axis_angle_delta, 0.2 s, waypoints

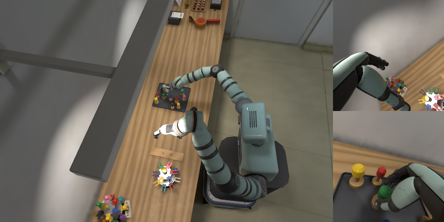R 618 -486 61, 23 30 -93, 79 -61 0, 35, tips 13 15 105, 18 63 106, 4 63 106. L 486 111 641, 0 0 -100, -100 0 0, 81, tips 13 10 103, 18 -89 104, 3 -90 105. Base. Camera 405 470 1498, 11 -49 -87, -99 -11 -6

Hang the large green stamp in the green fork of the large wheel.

right position: 0.0 0.0 0.0; gripper: 2.4; thumb: 0.0 0.4 0.0; index: 0.0 -0.7 0.0; middle: 0.0 -0.6 0.0
left position: 0.0 0.0 0.0
